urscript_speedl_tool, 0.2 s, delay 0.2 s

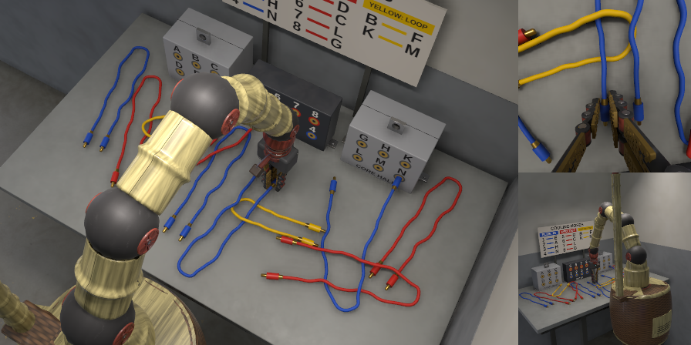R 74 1430 786, 0 100 0, -79 0 61, 15. Base. Camera 1450, 2 87 50, 100 -2 0

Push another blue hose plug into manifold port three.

speedl(in_tool([-0.029, 0.013, -0.143, 0.00, -0.76, -0.04]), a=5)
rq_move(255)
set_base([0.000, 0.000, 0.00])
